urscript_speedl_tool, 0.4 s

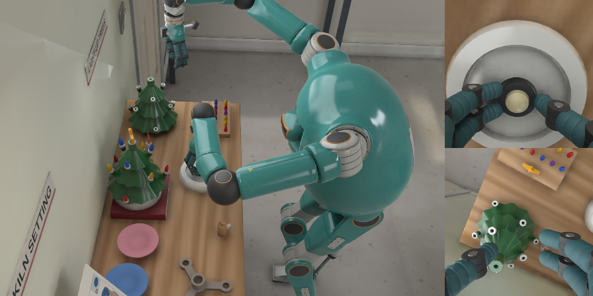R -118 997 1433, 0 100 1, 49 0 -87, 40, tips 0 -29 145, 12 28 147, -12 28 147. L -18 1242 1168, 0 100 0, 92 0 40, 30, tips 0 24 146, 12 -23 146, -12 -23 147. Base. Camera 1282, 3 70 71, 100 -4 0

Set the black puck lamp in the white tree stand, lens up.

speedl(in_tool([-0.046, -0.027, 0.004, 0.00, 0.00, 0.00]), a=5) # right
rq_move(173) # right
set_thumb([0.000, 0.000, 0.000]) # right
set_index([0.000, 0.000, 0.000]) # right
set_middle([0.000, 0.000, 0.000]) # right
speedl(in_tool([0.000, 0.001, -0.008, 0.00, 0.00, 0.00]), a=5) # left
rq_move(191) # left
set_thumb([0.000, 0.027, 0.007]) # left
set_index([0.000, -0.022, 0.004]) # left
set_middle([0.000, -0.023, 0.005]) # left
set_base([0.000, 0.000, 0.000])
